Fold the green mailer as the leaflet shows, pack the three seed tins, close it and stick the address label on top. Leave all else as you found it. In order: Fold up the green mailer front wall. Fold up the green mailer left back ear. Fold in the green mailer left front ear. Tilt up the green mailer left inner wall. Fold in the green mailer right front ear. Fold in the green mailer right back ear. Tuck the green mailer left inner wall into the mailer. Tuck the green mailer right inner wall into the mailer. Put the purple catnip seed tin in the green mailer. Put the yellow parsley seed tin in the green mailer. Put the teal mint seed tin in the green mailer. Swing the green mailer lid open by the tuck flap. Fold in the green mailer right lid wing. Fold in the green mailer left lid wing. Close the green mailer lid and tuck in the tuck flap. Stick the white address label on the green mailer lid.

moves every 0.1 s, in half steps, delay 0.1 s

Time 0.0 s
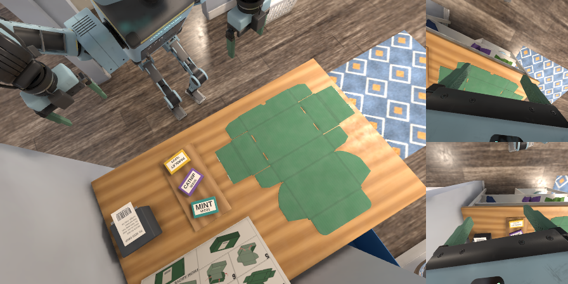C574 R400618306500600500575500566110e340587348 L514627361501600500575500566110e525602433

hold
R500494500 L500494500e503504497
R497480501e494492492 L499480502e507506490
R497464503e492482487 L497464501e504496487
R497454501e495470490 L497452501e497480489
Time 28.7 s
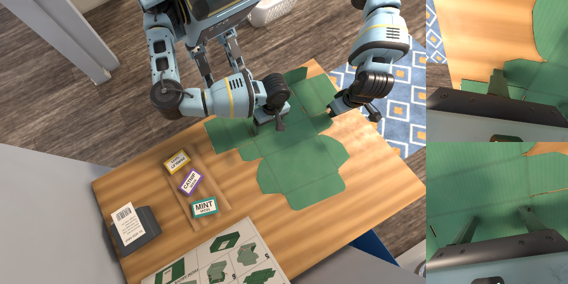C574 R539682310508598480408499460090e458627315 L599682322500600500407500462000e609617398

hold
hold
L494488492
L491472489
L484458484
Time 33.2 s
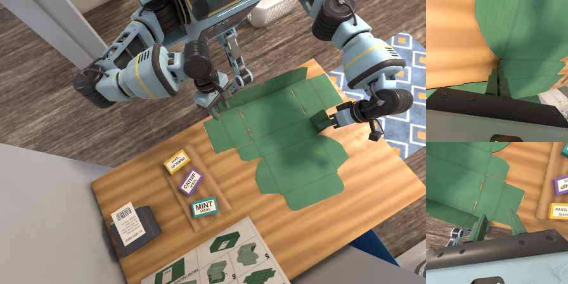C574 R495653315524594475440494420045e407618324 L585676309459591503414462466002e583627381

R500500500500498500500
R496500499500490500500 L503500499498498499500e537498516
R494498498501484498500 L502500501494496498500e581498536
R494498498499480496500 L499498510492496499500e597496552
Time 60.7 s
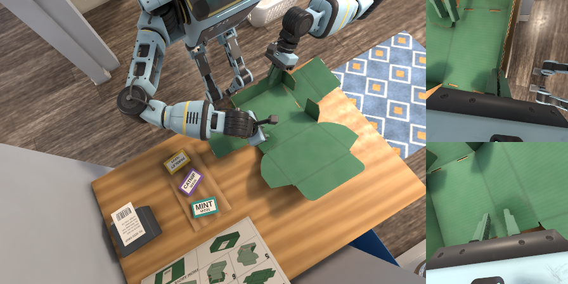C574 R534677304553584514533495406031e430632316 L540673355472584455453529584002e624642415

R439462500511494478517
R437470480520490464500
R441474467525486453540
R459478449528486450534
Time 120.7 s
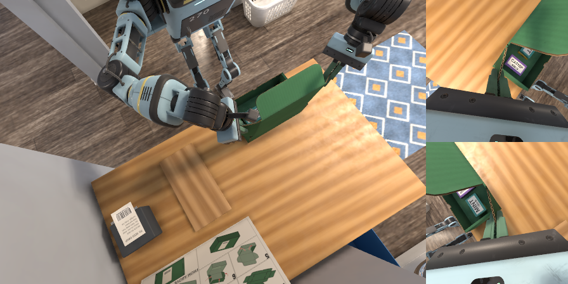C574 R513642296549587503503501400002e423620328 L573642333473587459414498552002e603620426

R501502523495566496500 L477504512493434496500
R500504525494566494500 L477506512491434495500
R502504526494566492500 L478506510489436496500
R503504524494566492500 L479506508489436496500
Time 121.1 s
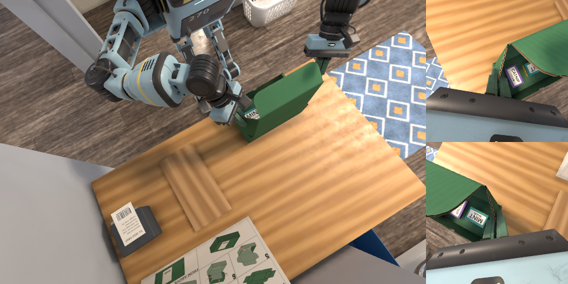C574 R513643302548584474456497410002e414618329 L568642335499584446400503505002e606617430

R505506523494566487500 L479508506486434498500
R505508523492566485500e530486499 L479510506482432498500
R505508523490566480500 L479512506478432497500e467488458
R503510522488562477500 L480512508474438496500
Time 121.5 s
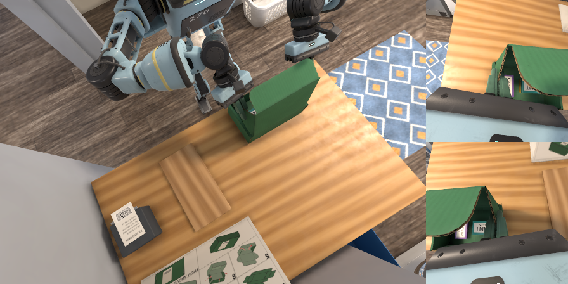C574 R514644307537576447420498441002e417616329 L563643336527577442409501458002e602615425

R496512518484538478500 L488514513473462493500
R489516513480512483500 L495520515475488488500
R484516512477500486500 L498520518476500484500
R484518512477498486500 L500522519476502482500
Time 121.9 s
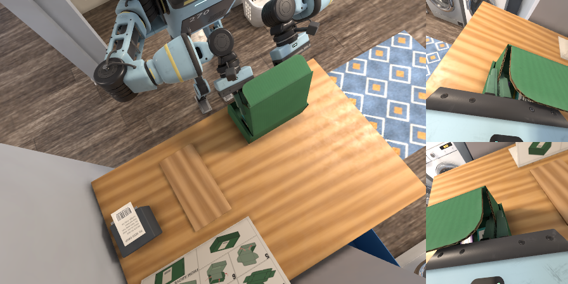C574 R514647311536561429410504458002e422618328 L559646339543562434419495442002e598615420

R484520510477498486500 L501524517476502482500
R487518508478498489500e485522500 L502522513480500483500
R491510503488500492500e489510501 L503516509487498489500e501510498
Le500498500
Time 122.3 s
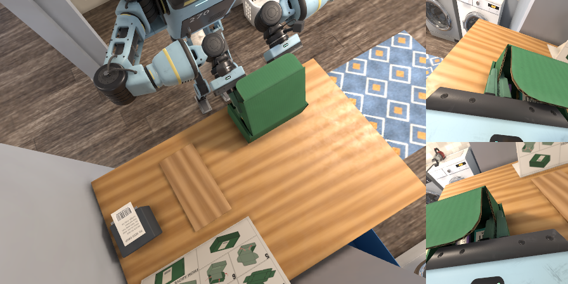C574 R512651314543544421411503454002e418623328 L558650342547545424416496446002e600619421

hold
hold
R500500500500500500500
hold
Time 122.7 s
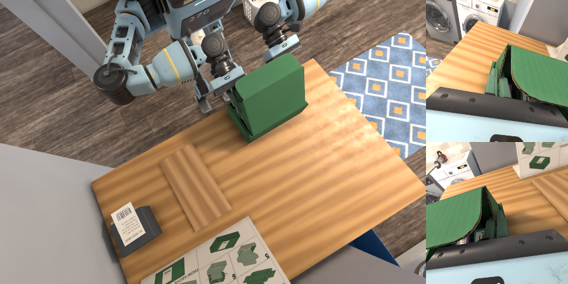C574 R512650314543543421411503454002e417623328 L557650342547544423416496446002e600619422

hold
hold
R500500500500500500500
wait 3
R500500500501500498514
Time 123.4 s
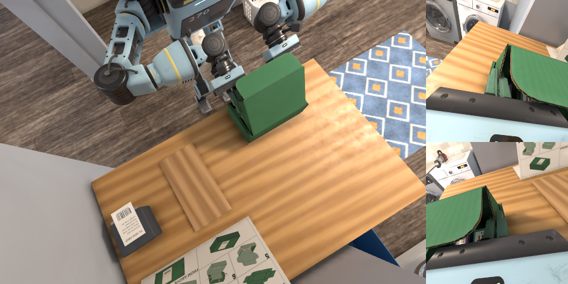C574 R512650314543543420412501453002e418623328 L558650342547543423416495446002e600619422

hold
hold
hold
R501502498500500500508
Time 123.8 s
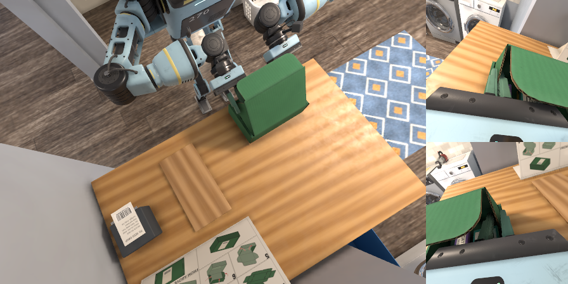C574 R512650315543543421412502453016e418623328 L558650342548544424417496445002e600619422

hold
hold
R489492515504502499500
R473480538505504497500
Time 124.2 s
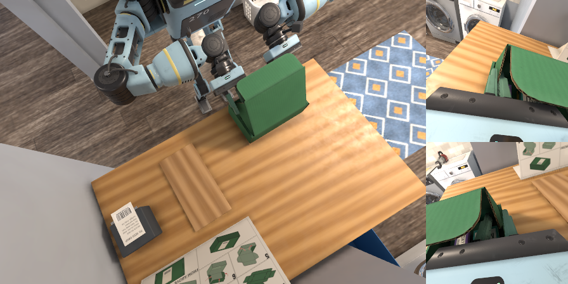C574 R512650314543542420412502453024e418623328 L558650342548544424417496445002e600619421

R464468554
R464466560500500500510e499472504
R452466531501488509500
R433472485502472521500
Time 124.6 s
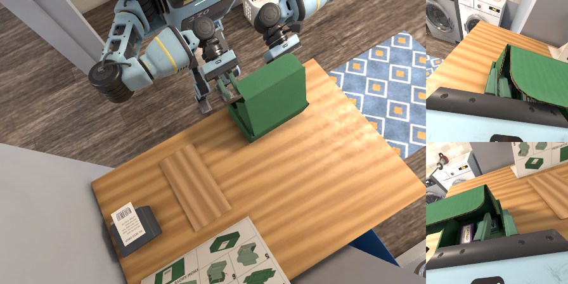C574 R505644326544544421412504453034e416620328 L558650342548544424417496445002e600619422

R434464458501460530510
R459442464502450534500e386462548
R485426474504446535509e433452539
R524428483505442537500
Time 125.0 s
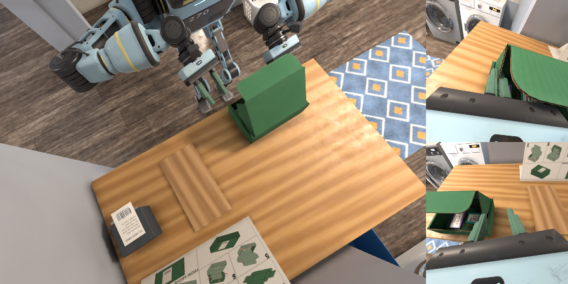C574 R494636319553554435427489432044e391614336 L558650342549544425417496444002e600619421

R560440490506436542500
R590458501504430545500
R604474510504428547500
R607490526504428547500
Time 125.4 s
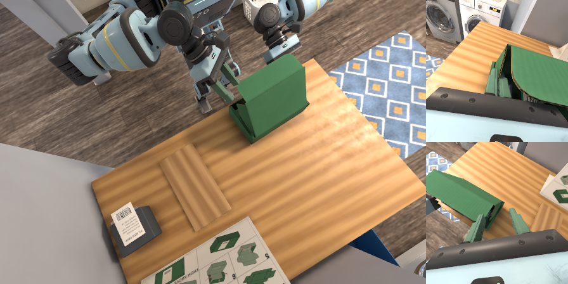C574 R507622317556576467478476406053e399604335 L558650342549544425417497444002e599619421

R604498542504428547500
R601502553504430545500
R599504557504436541500
R597510556503456528500
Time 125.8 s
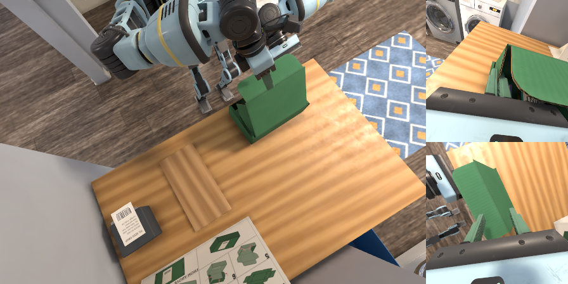C574 R527621325539592493530480407053e433597334 L558650342549544425417497444002e599619421

R594516555500480513500e606490542
R566528538499496502500
R532540519 L500500500499500502514
R510538503
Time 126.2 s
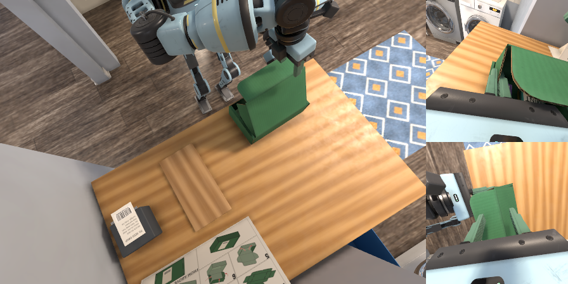C574 R546626337527596501550487415053e457595342 L559650342549544424417497444002e599619421

R501522498 L500500500500500500522
R501508498 L500500500
hold
hold
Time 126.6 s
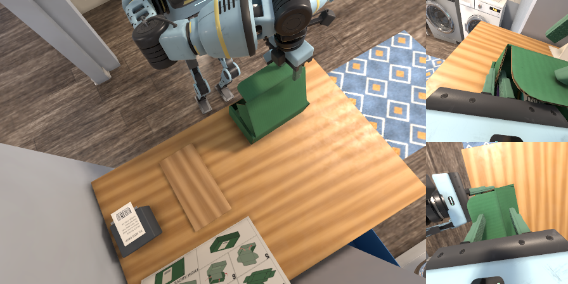C574 R547630337528596501550486415053e457598340 L559650342549544425417497444017e600619421

hold
L488490517
L475476540e496474499
L463466555e490446499
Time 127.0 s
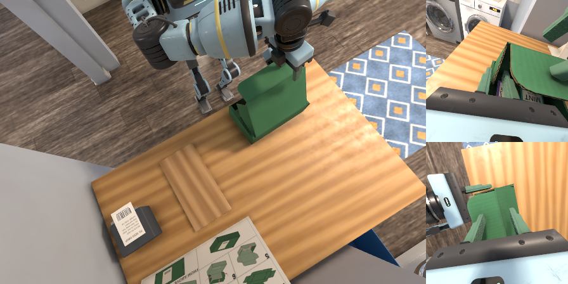C574 R547630336528596501550486414053e458598340 L557649345548544425417496444024e599619421

L464464560500500500490e485430501
L501476555501504509500e517438545
L554492549505510523500e568480610
R502500501 L586506532509518537493e592532653
